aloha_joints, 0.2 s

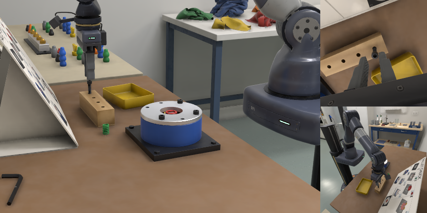R joints 33 49 67 0 64 -19, 519 -296 961, 0 -1 -100, -24 -97 1, 22. Torso joints 538. Base. Camera 1043 947 1329, -48 -81 -33, -86 51 0
[0.573, 0.848, 1.169, -0.004, 1.116, -0.327, 0.20, 0.538, 0.000, 0.000, 0.000]

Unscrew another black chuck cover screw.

[0.532, 0.771, 1.259, -0.005, 1.106, -0.132, 0.20, 0.538, 0.000, 0.000, 0.000]
